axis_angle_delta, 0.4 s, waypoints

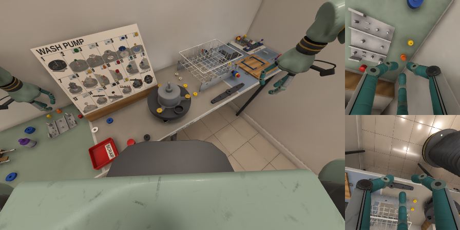R 440 -430 211, 1 0 -100, -23 97 0, 45, tips 0 -30 147, 26 15 146, -26 15 146. L 477 623 82, 13 7 -99, 0 100 7, 22, tips 0 19 147, 17 -10 146, -17 -10 146. Base. Camera 94 -2 555, 53 -2 -85, -4 -100 0

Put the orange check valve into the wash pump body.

right position: 0.0 0.0 0.0; gripper: 4.5; thumb: 0.0 0.0 0.0; index: 0.0 0.0 0.0; middle: 0.0 0.0 0.0
left position: 1.1 0.6 -5.9; gripper: 2.2; thumb: 0.0 0.1 0.0; index: 0.0 0.0 0.0; middle: 0.0 0.0 0.0
base: 0.0 0.0 0.0
